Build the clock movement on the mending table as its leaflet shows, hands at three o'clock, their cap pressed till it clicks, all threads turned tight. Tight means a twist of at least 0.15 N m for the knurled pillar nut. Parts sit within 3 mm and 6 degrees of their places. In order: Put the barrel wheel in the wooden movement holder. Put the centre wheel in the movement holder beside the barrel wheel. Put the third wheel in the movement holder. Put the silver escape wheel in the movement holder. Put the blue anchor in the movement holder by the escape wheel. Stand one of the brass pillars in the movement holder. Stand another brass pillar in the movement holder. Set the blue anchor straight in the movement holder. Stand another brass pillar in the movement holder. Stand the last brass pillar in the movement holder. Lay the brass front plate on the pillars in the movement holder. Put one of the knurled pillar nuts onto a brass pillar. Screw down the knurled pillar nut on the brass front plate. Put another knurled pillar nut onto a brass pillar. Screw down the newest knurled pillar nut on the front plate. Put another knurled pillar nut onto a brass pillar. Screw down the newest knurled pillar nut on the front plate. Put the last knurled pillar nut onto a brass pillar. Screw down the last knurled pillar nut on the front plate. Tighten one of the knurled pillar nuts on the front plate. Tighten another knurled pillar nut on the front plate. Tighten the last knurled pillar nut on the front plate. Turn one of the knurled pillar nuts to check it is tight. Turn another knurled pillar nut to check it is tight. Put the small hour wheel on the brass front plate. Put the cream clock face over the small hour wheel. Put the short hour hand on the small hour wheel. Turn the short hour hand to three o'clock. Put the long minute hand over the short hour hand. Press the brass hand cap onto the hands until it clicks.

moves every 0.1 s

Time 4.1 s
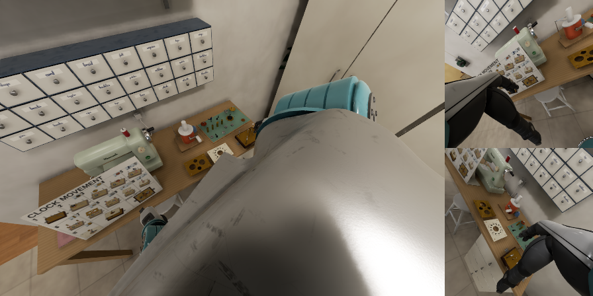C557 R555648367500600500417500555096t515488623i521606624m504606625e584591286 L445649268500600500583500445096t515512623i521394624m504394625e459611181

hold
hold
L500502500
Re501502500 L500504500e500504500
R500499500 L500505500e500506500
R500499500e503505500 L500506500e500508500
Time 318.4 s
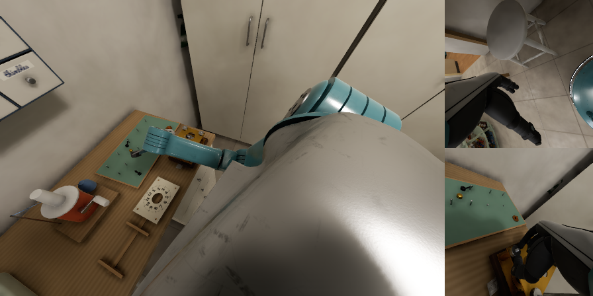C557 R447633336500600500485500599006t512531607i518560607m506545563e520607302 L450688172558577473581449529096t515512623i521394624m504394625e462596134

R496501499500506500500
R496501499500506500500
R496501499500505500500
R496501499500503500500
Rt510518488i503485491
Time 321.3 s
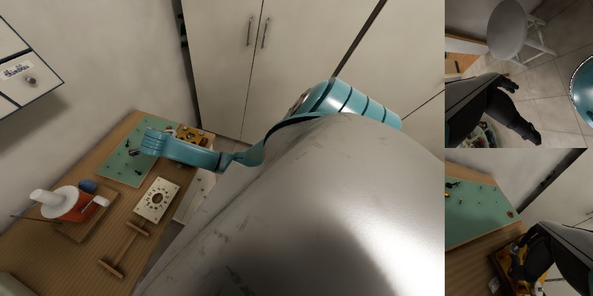C557 R448633335500600500497500600012t516527607i518565607m506544565e518607300 L451688172558577473581449529096t515512623i521394624m504394625e462596134

Rm500500506
R498500500500497500500t501500500m500499505
R494500501500492500500m500499504
R492500501500487501500
R495500500500484500500
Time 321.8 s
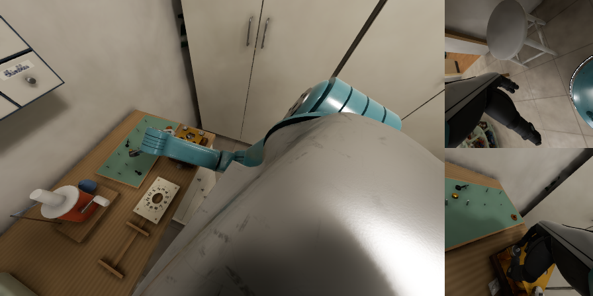C557 R446633335500600501486499599014t517526607i517568607m506543574e519607302 L451688172558577473581449529096t515512623i521394624m504394625e462596134

R499500500500482500500
R500500500500481500500
R500500500499481500500
R500500500499481500500
R500500501500482500500
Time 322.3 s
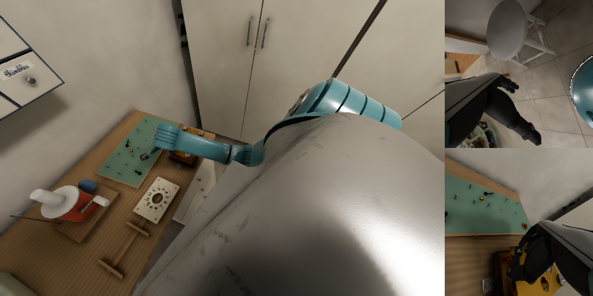C557 R446633335500600500454500589014t517526607i517568607m506543574e527606307 L451688172558577473581449529096t515512623i521394624m504394625e462596134

R500500501500482500500
R500500500500481501500
R500500500500481501500
R500500501500482500500e513492517
R500500501500483500500
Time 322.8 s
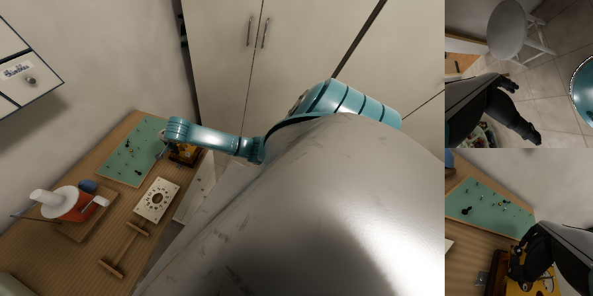C557 R446633336500600501427500568014t517526607i517568607m506543574e535603315 L451688172558577473581449529096t515512623i521394624m504394625e462596134

R499500501500484500500
R500501500499487500500
R500502500499491500500
R500504500
R500504500
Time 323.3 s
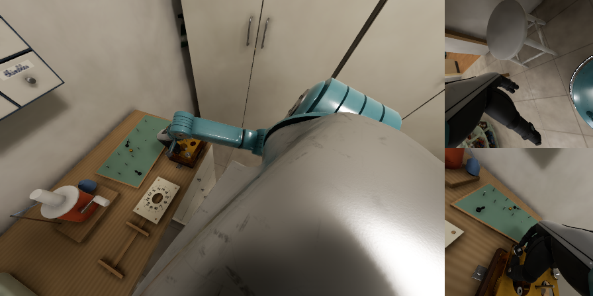C557 R446633336500600500415500552014t517526607i517568607m506543574e538600319 L451688172558577473581449529096t515512623i521394624m504394625e462596134

hold
hold
R500499500t501505500i501495500
R500497500
hold
Rt500498500i500495500
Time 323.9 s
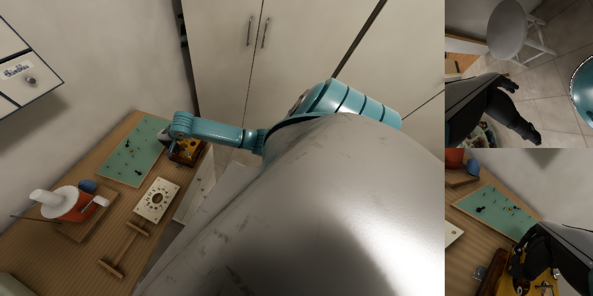C557 R446633336500600500415500552009t518529607i518564608m506543574e538600319 L451688172558577473581449529096t515512623i521394624m504394625e462596134

Rt500501499i500497499
R500499500500501500500t501509495i502491495m500500498
R501499500500508500500t501516492i503485491m500500497
R500499500500515500500t501517492i503484490m500500497
R500499500500519500500t502518491i503482489m500500497
R500499500500519500500t503519491m500500497
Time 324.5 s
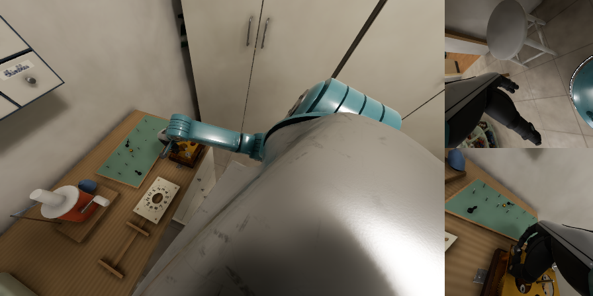C557 R446633336500600500425500566007t517530606i521562608m506543571e535603316 L451688172558577473581449529096t515512623i521394624m504394625e462596134

R499500499500519500500i500481489m500500497
R500500500501519500500t504518490m500500497
R500500501501520500500
R500500501500520500500t508518490m500500497
R500501500500520500500
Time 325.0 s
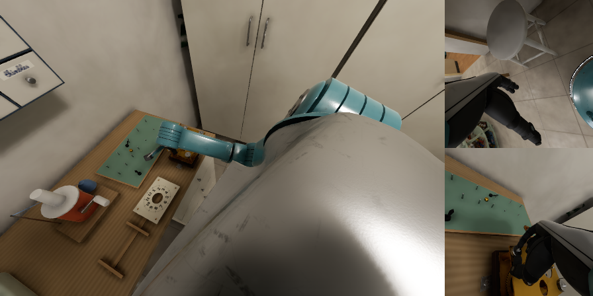C557 R446633336500600500452500588006t513530607i519561608m506543566e528606308 L451688172558577473581449529096t515512623i521394624m504394625e462596134

R499501500500519500500
R498501500500519500500t508519489i502483489m500501498
R498501499500519500500
R498501499500515500500e487499494
R498501500500510500500
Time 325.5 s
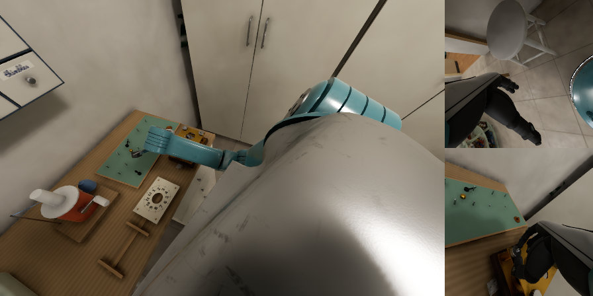C557 R446633335500600500482500598006t511531607i520561608m506544564e520607302 L451688172558577473581449529096t515512623i521394624m504394625e462596134

R498501500500507500500
R498501500500507500500t512519489m500501499
R498501500500507500500
R497501500500506500500
R496501500500504500500
